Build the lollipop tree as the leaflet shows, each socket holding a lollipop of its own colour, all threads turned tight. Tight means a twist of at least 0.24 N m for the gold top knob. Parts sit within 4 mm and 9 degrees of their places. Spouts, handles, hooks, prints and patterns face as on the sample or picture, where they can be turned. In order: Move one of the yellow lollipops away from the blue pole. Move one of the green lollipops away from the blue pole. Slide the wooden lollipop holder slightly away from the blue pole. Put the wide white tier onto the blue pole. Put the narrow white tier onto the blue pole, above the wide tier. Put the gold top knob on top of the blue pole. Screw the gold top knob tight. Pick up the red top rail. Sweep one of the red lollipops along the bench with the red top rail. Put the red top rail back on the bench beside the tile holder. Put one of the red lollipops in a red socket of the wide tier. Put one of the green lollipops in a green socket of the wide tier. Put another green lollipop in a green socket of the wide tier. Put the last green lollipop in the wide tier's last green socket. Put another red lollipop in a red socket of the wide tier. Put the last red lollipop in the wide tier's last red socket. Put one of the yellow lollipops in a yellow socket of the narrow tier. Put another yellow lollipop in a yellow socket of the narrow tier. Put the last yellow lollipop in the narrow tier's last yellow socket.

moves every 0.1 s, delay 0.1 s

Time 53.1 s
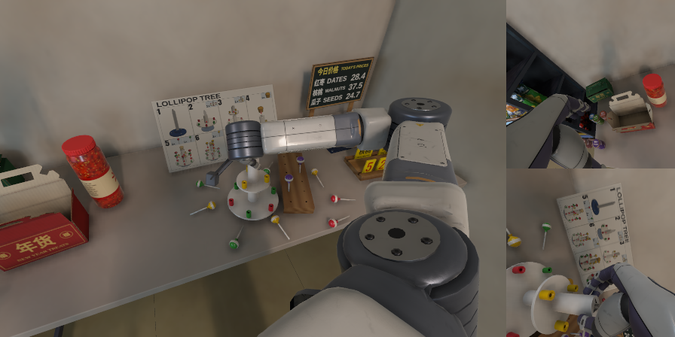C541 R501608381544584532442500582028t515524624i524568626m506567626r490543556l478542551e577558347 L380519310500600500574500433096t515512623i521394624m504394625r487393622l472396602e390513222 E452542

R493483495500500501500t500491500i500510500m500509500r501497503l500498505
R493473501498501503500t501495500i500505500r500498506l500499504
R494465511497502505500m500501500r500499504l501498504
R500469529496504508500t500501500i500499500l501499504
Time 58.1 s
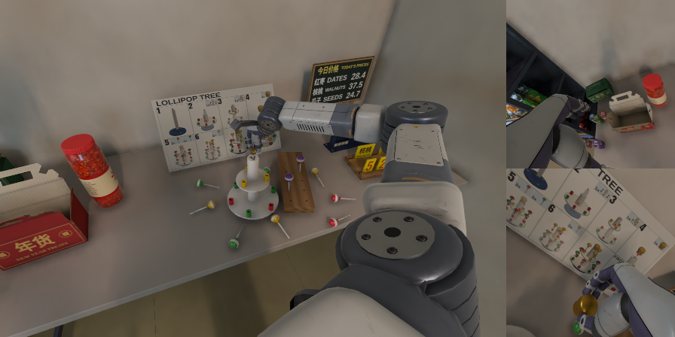C541 R504623419500600500471500596026t516525624i525566625m506566625r490540559l479540554e577559347 L380518310500600500574500433096t515512623i521394624m504394625r487393622l472396602e390512222 E452542

R500445492500505500500r499501499l500501498
R499446489500505500500
R499449483500505500500
R498453476499504500500r500502499
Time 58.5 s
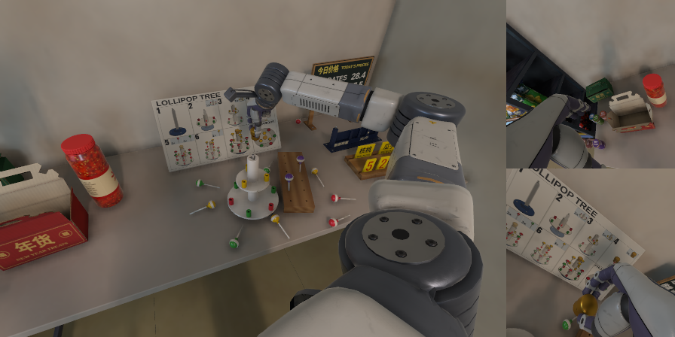C541 R504601415500600501478499598026t516525624i525566625m506566625r490541557l478541551e579555345 L380518310500600500574500433096t515512623i521394624m504394625r487393622l472396602e390512222 E452542

R498465464499504500500
R498478455500505500500
R497489448500505499500
R497498448499505499500
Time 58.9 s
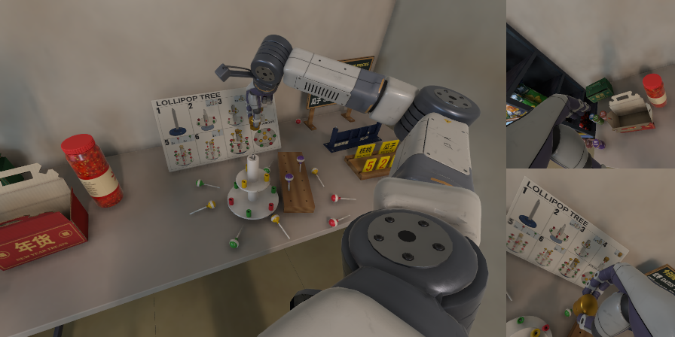C541 R503585401500600501485499599026t516525624i525566625m506566625r490543556l478541551e582552343 L380518310500600500574500433096t515512623i521394624m504394625r487393622l472396602e390512222 E452542

R497507455499504500500
R498515467499503500500
R499519482
R499518494
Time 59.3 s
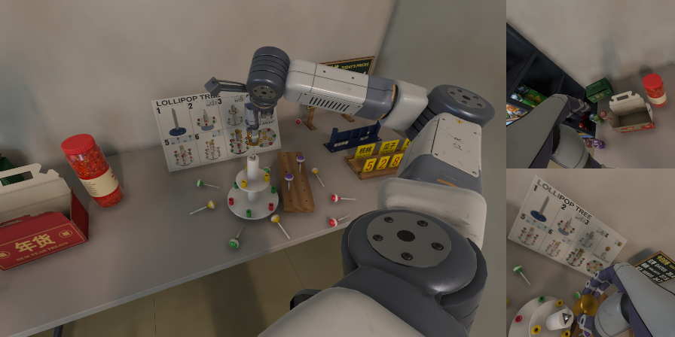C541 R502587383500600501491499600026t516525624i525566625m506566625r490543556l478541551e585551342 L380518310500600500574500433096t515512623i521394624m504394625r487393622l472396602e390512222 E452542

R499512499
R500505500
hold
hold
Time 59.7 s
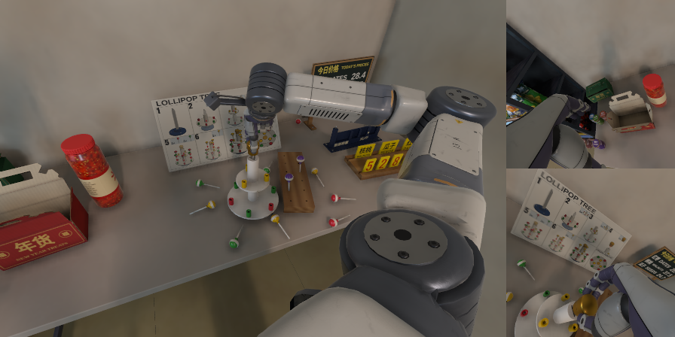C541 R501592381500600500491500600026t516525624i525566625m506566625r490543556l478541551e586552341 L380518310500600500574500433096t515512623i521394624m504394625r487393622l472396602e390512222 E452542

R499503500
R499505500
R499506500
R500504500
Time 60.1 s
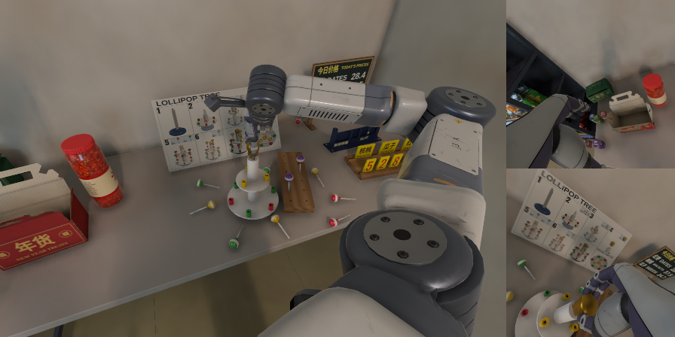C541 R501593381500600500491500600026t516525624i525566625m506566625r490543556l478541551e586552341 L380518310500600500574500433096t515512623i521394624m504394625r487393622l472396602e390512222 E452542

R500503500
R500503500
hold
hold
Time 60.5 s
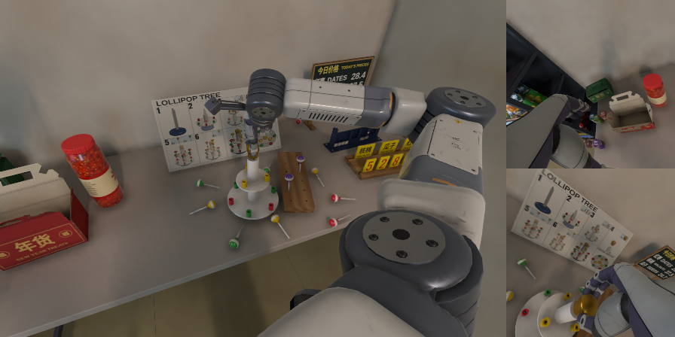C541 R501595382500600500491500600026t516525624i525566625m506566625r490543556l478541551e586552341 L380518310500600500574500433096t515512623i521394624m504394625r487393622l472396602e390512222 E452542

hold
R500501500
Ri496482494m500481492l500501500
R500502500
R500502500500502500500
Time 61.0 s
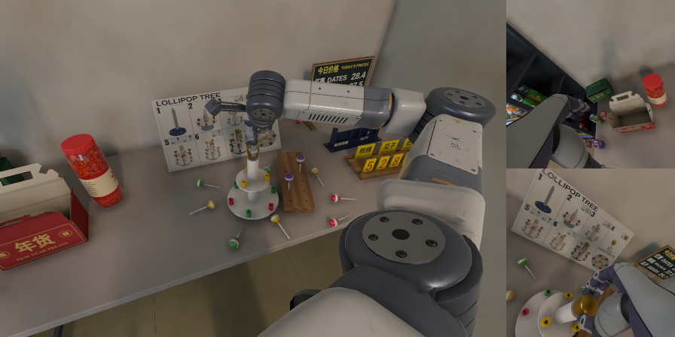C541 R501595382500600500491500600026t516525624i524566625m506566625r490543556l478542551e586552341 L380518310500600500574500433096t515512623i521394624m504394625r487393622l472396602e390512222 E452542

R500502500500508500500
R500502500500515500500
R500502500500519499500e484505512
R500502500499520499500
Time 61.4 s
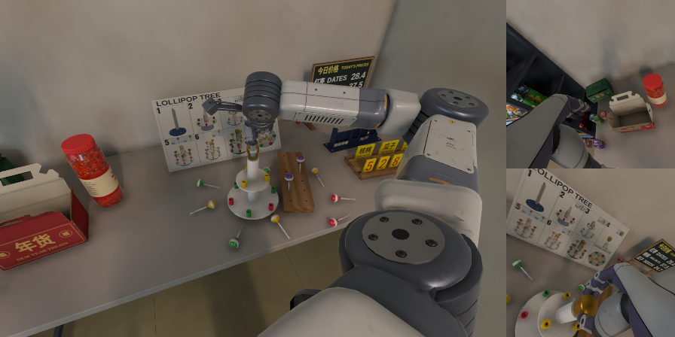C541 R501595382500600500502500600026t515525624i523566625m507566625r490543556l478542551e583553343 L380518310500600500574500433096t515512623i521394624m504394625r487393622l472396602e390512222 E452542

R500502500499521500500
R501502500500521500500
R501502500500520500500
R500502500500519499500e484504509
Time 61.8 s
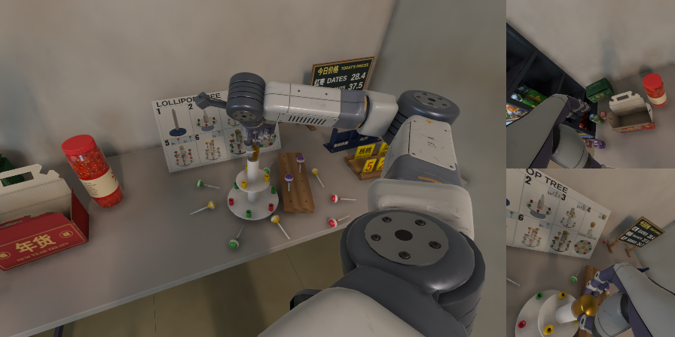C541 R501596382500600500531500595026t515525624i523566625m507566625r490543556l478542551e576556347 L380518310500600500574500433096t515512623i521394624m504394625r487393622l472396602e390512222 E452542

R500502500500512499500
hold
R501502500499501500500
hold
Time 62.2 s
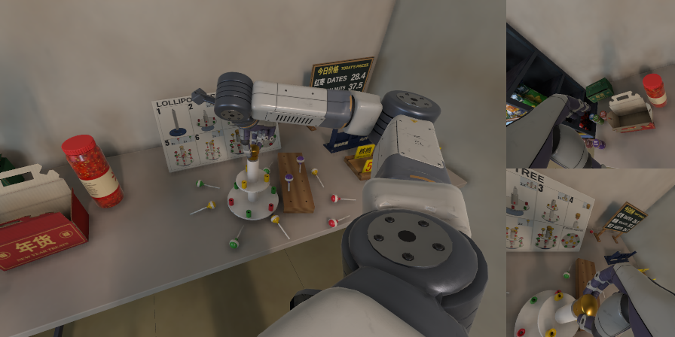C541 R501596382501600500547499588026t515525624i523566625m507566625r490543556l478542551e572557350 L380518310500600500574500433096t515512623i521394624m504394625r487393622l472396602e390512222 E452542

hold
R500501500t502527491i499487496m498485494
Rt501509498i500495499m499495498
R501500500t500499500i500501500m500501500
R501498500t500497500i499503500m501503500
R500493500t500496500i499505500m501505500
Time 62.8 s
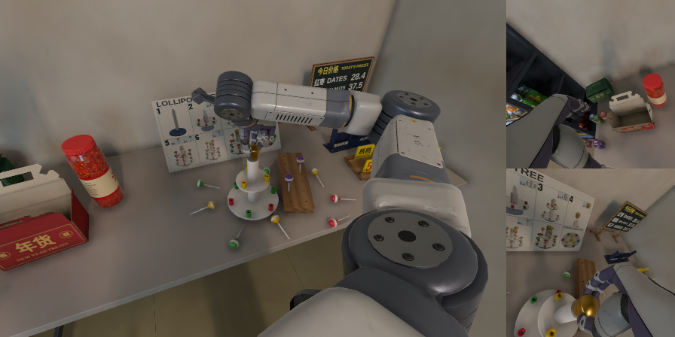C541 R501596382501600500547500588029t515523624i524567625m507567625r490543556l478542551e571557350 L380518310500600500574500433096t515512623i521394624m504394625r487393622l472396602e390512222 E452542

R500486500t500493500i499510500m500509500r500498503l501498503
R500480500t500495500i500507500m499507500r500499503l501497504
R500477500t500498500m499503500r500498506l500499504e498492502
R500485500i501500500r500499504l500499502e500493501
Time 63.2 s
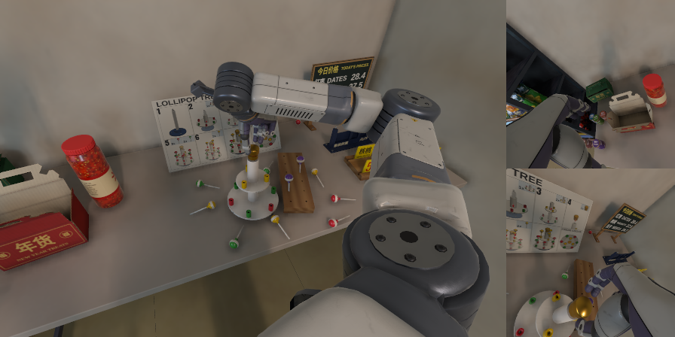C541 R502591382501600499547500588044t515517624i523576625m507576626r490542558l478540553e571556350 L380518310500600500574500433096t515512623i521394624m504394625r487393622l472396602e390512222 E452542

Rt500501500l500500502e500494501
R500500500r500500502
Rr500500502l501500502
Rr500500502
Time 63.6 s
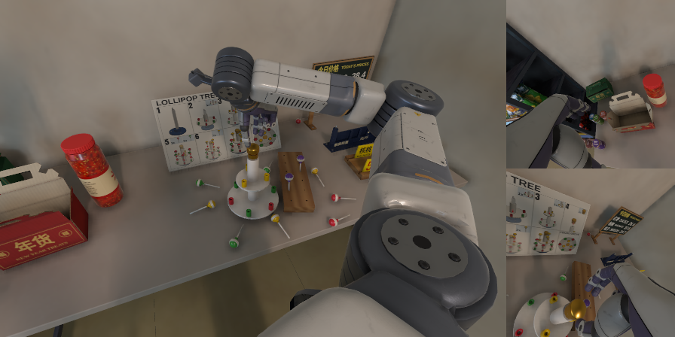C541 R502586382501600500547500588043t515517624i524576625m506576626r490541563l478540556e571552350 L380517310500600500574500433096t515512623i521394624m504394625r487393622l472396602e390512222 E452542

Rr500500502l500500502 B499500500
Rl500500502 B491504500
B478512500
Rr500499501 B466519500
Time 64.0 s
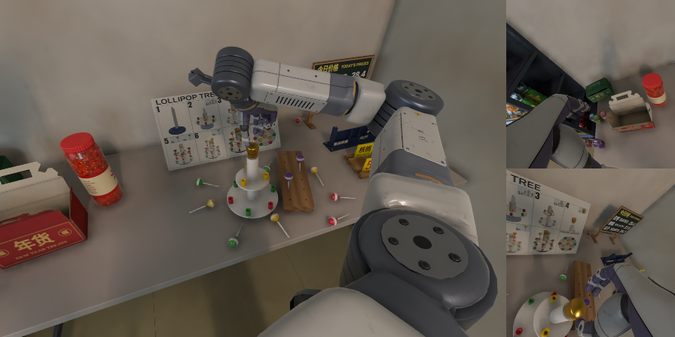C541 R502586381501600499547501588043t515517624i524576625m506576626r490541565l478539559e571552350 L380518310500600500574500433096t515512623i521394624m504394625r487393622l472396602e390512222 E452542

B462521500
B467518500
B480510500
hold
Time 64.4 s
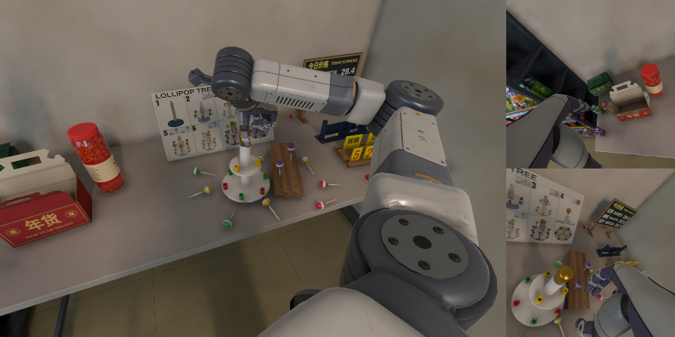C541 R501585382500600500547500588043t515517624i524576625m506576626r490540566l478539559e569553354 L380517310500600501574501433096t515512623i521394624m504394625r487393622l472396602e389512226 E452542

hold
hold
hold
hold
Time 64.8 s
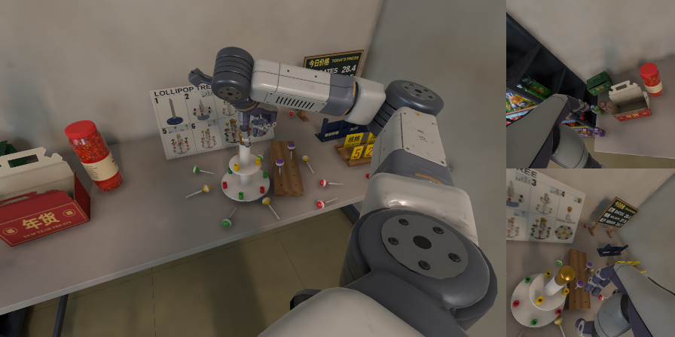C541 R502587381501600499547500588043t515517624i524576625m506576626r490540566l478539559e571552349 L380518310500600499574499433096t515512623i521394624m504394625r487393622l472396602e391512221 E452542

hold
hold
hold
hold
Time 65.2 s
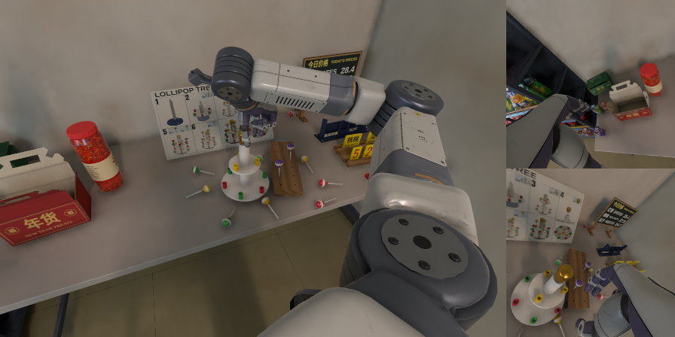C541 R502586382501600500547500588043t515517624i524576625m506576626r490540566l478539559e571553350 L380517310500600500574500433096t515512623i521394624m504394625r487393622l472396602e390512222 E452542

hold
R498500505500499500500t500493500i500507500m500507500
R495502512500496500500t500489500i500511500m500512500
R495503513500490500500
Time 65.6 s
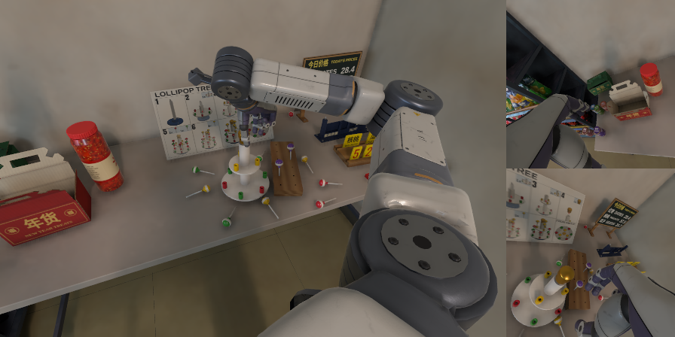C541 R501586383501600499546500589051t515514624i524580626m506580626r490540566l478539559e570553351 L380517310500600500574500433096t515512623i521394624m504394625r487393622l472396602e390512223 E452542

R496502509500484500500i500505500
R498500505500482500500
R499499503501481501500
R499500503501481501500
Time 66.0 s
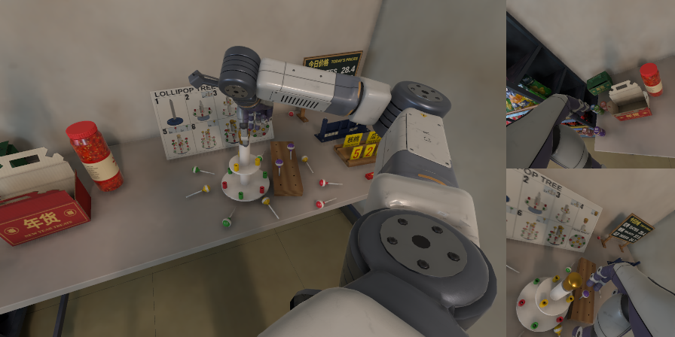C541 R499587387501600499525500597065t515507624i524587626m506588626r490540566l478539559e573553349 L380517310500600500574500433096t515512623i521394624m504394625r487393622l472396602e390512222 E452542

R498501504500481500500
R498501505500481500500
R498500505500481501500
R499500505500481501500
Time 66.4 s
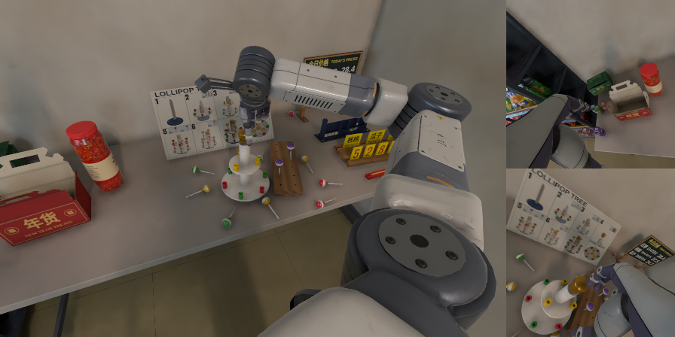C541 R499587388501600500497500600066t515507624i524587626m506588626r490540566l478539559e579552346 L380517310500600500574500433096t515512623i521394624m504394625r487393622l472396602e390512222 E452542

R499501504500482500500
R499501505500481500500
R498501505500481500500
R498501505500481501500
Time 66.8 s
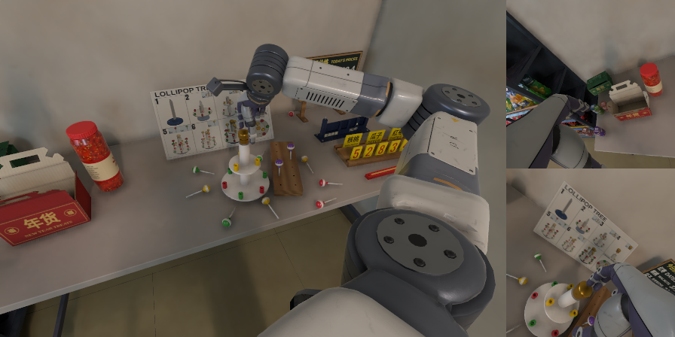C541 R498587390501600500471500596066t515507624i524587626m506588626r490540566l478539559e584551343 L380517310500600500574500433096t515512623i521394624m504394625r487393622l472396602e390512222 E452542

R498501504500481501500
R498500504500481500500
R499500504500482500500
R498501504500482500500
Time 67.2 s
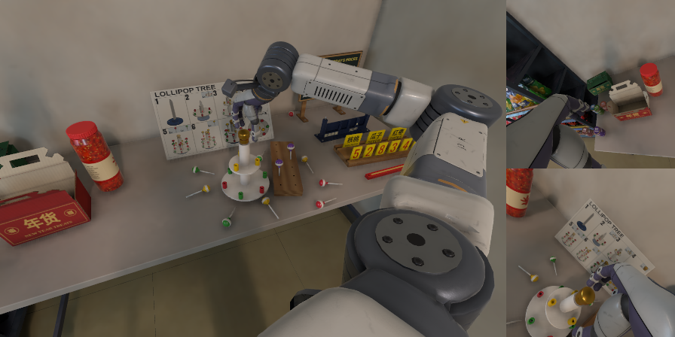C541 R497587392501600500446500584066t515507624i524587626m506588626r490540566l478539559e587551340 L380517310500600500574500433096t515512623i521394624m504394625r487393622l472396602e390512222 E452542

R498501505500481501500
R498501505500481501500
R499501505500481500500
R498501504500481500500
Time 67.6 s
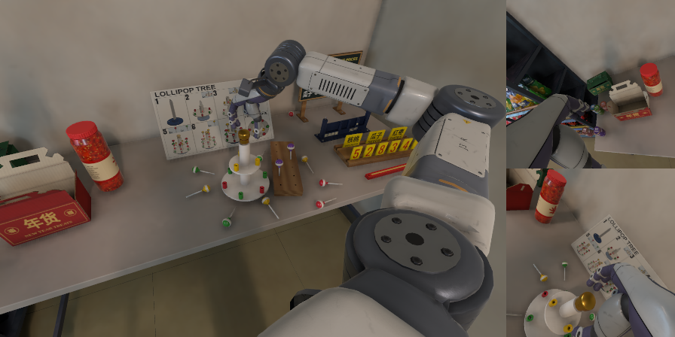C541 R497588394500600500425500566066t515507624i524587626m506588626r490540566l478539559e587551340 L380517310500600500574500433096t515512623i521394624m504394625r487393622l472396602e390512222 E452542

R498502504500481500500
R498502504500481500500
R499502504500481500500
R499502504500481500500
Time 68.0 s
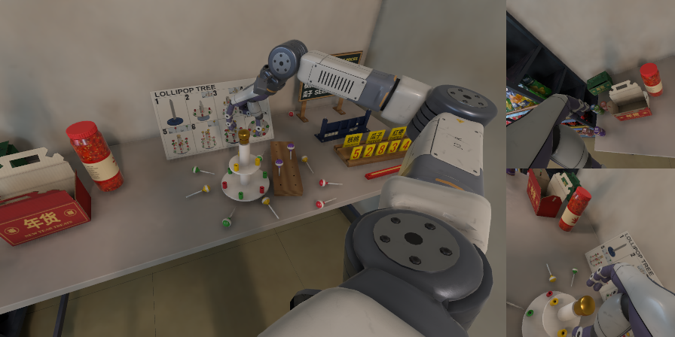C541 R496588396500600500410500543066t515507624i524587626m506588626r490540566l478539559e586551341 L380517310500600500574500433096t515512623i521394624m504394625r487393622l472396602e390512222 E452542

R498502504500481500500
R498502504500481500500
R498503504500481500500
R499504503500481500500
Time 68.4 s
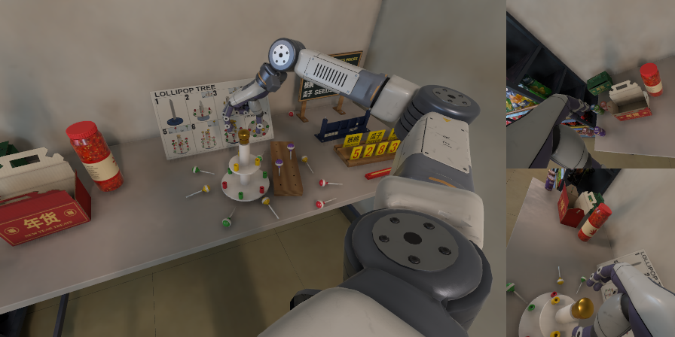C541 R495589397500600500402500517066t515507624i524587626m506588626r490540566l478539559e582552344 L380517310500600500574500433096t515512623i521394624m504394625r487393622l472396602e390512222 E452542

R499504503500480500500e488501508
R499504502500481500500e487500508
R499505502500482500500
R500509501500487500500
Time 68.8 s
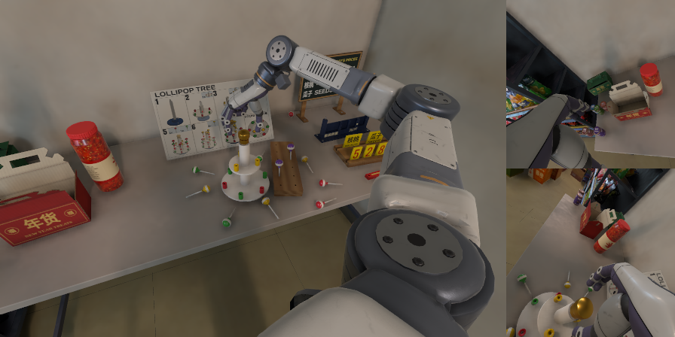C541 R495591398500600500401500490066t515507624i524587626m506588626r490540566l478539559e576553347 L380517310500600500574500433096t515512623i521394624m504394625r487393622l472396602e390512222 E452542

R500512500500492500500
hold
R500503500
hold
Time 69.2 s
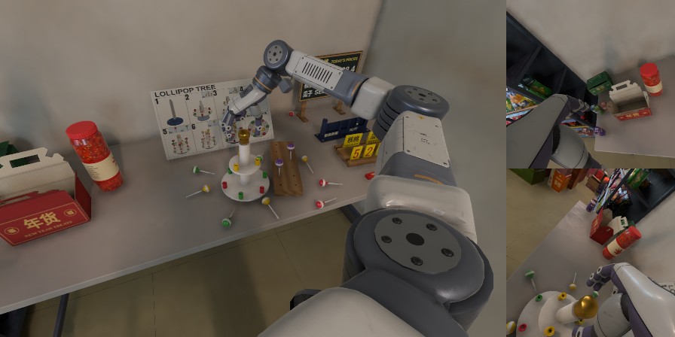C541 R495595398500600500402500479066t515507624i524587626m506588626r490540566l478539559e573554349 L380517310500600500574500433096t515512623i521394624m504394625r487393622l472396602e390512222 E452542

hold
R486503507
R475505511
R481504502
R497501489
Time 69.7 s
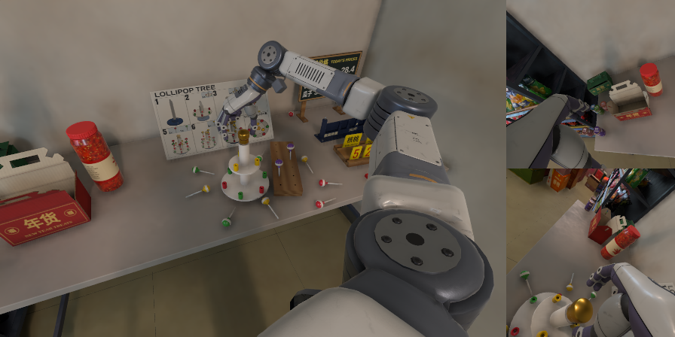C541 R490596401500600500402500479066t515507624i524587626m506588626r490540566l478539559e568555351 L380517310500600500574500433096t515512623i521394624m504394625r487393622l472396602e390512222 E452542

R503500480
R499500478t504504501
R490499482t506507501
R482500488t505509501
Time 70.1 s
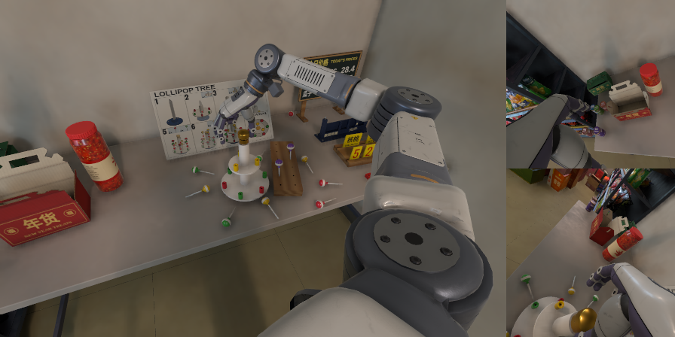C541 R489596395500600500402500479072t512500624i524587626m506588626r490540566l478539559e571555350 L380517310500600500574500433096t515512623i521394624m504394625r487393622l472396602e390512222 E452542

R479500498t502510501
R481500506t499511500
R487500514t495508500
R493501519t492504500
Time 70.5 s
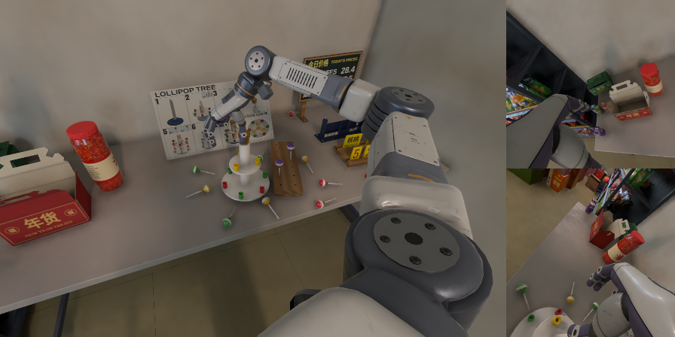C541 R482596393500600500402500480064t523508625i524587626m506588626r490540566l478539559e568556352 L380517310500600500574500433096t515512623i521394624m504394625r487393622l472396602e390512222 E452542

R503502520t491499500
R511502517t492495499e498496501
R518502511t494492499
R521501504t497489500
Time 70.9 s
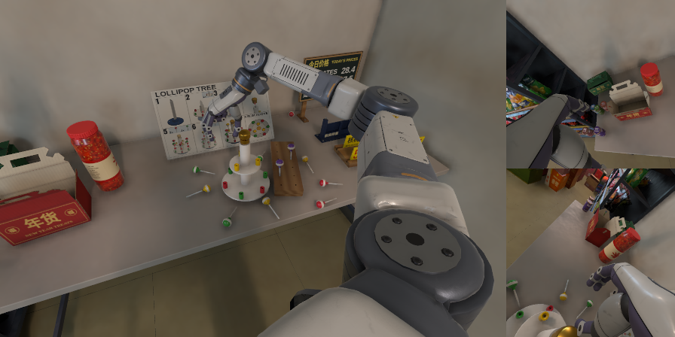C541 R482596400500600500402500479055t514517624i524587626m506588626r490540566l478539559e564556353 L380518310500600500574500433096t515512623i521394624m504394625r487393622l472396602e391512222 E452542

R520501494t501488500
R516500487t504490500
R508500482t508493500
R499500480t509498501
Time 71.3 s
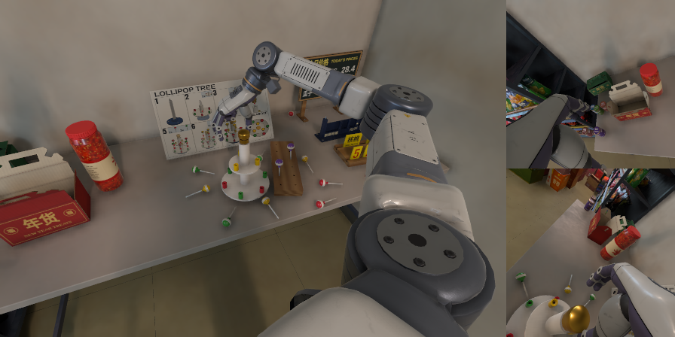C541 R488596399500600500402500479069t507504623i524587626m506588626r490540566l478539559e569555351 L380517310500600500574500433096t515512623i521394624m504394625r487393622l472396602e390512222 E452542

R490500483500500500500t508502501
R483500489t506505501
R481500498t503507501
R482500506t499509500
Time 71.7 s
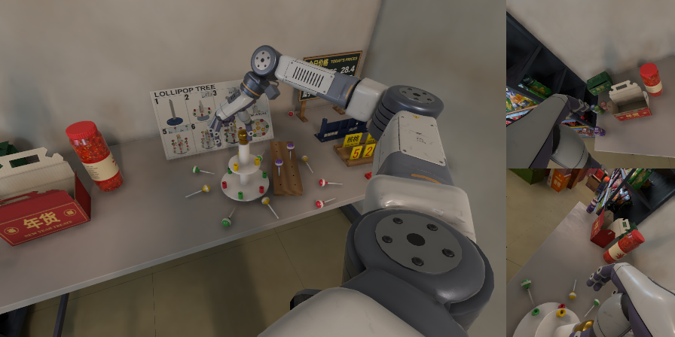C541 R486596393500600500402500479074t519498624i524587626m506588626r490540566l478539559e571555350 L380517310500600500574500433096t515512623i521394624m504394625r487393622l472396602e390512222 E452542

R487500514t496509500
R493500519t493507500
R502501521t490502500
R511502519t489497500
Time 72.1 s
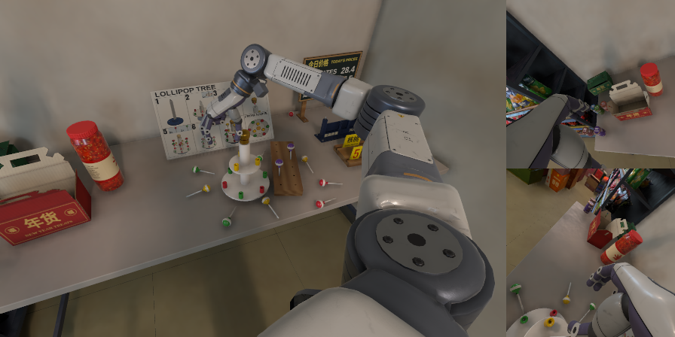C541 R480595397500600500402500480060t524512624i524587626m506588626r490540566l478539559e565555353 L380517310500600500574500433096t515512623i521394624m504394625r487393622l472396602e391512223 E452542

R519502512t490492500
R523502504t494489500
R521501495t499488500
R515500487t503490500
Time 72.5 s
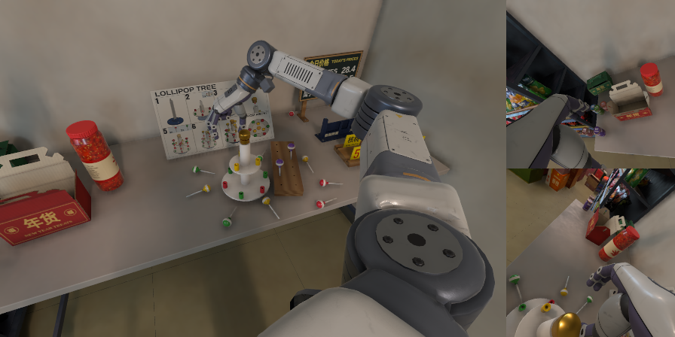C541 R486596401500600500402500479060t508512624i524587626m506588626r490540566l478539559e566555352 L380517310500600500574500433096t515512623i521394624m504394625r487393622l472396602e391512222 E452542

R507500482t506493500
R499500480t508498500
R490500484t508502501
R484500489t507506501
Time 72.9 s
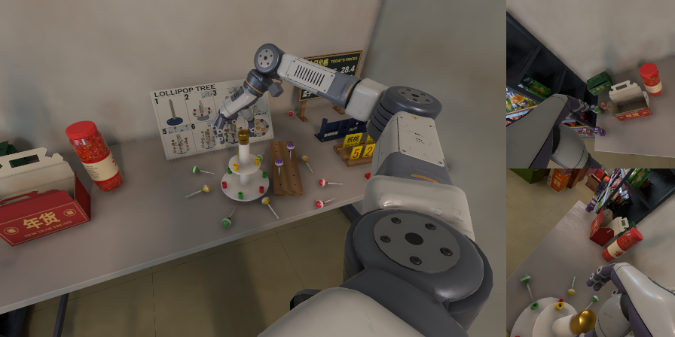C541 R489596395500600500402500479074t510498623i524587626m506588626r490540566l478539559e571555350 L380517310500600500574500433096t515512623i521394624m504394625r487393622l472396602e390512222 E452542

R480500498t504508500
R480500506t500510500
R486500514t496509500
R493501520t493507500e483498507
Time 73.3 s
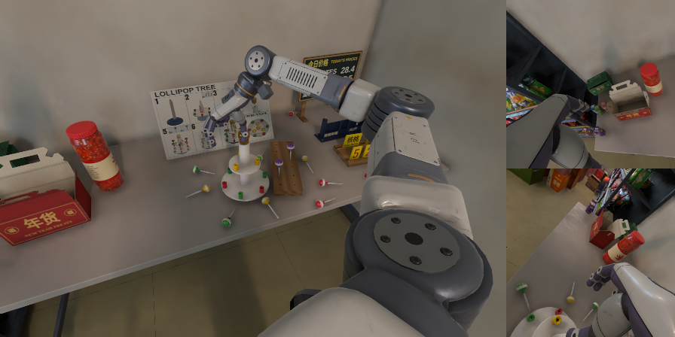C541 R482596393500600500402500479069t523503624i524587626m506588626r490540566l478539559e568556352 L380517310500600500574500433096t515512623i521394624m504394625r487393622l472396602e390512223 E452542

R502501522t490502500
R511502519t489497500
R519503513t491494500
R523502505t495491500
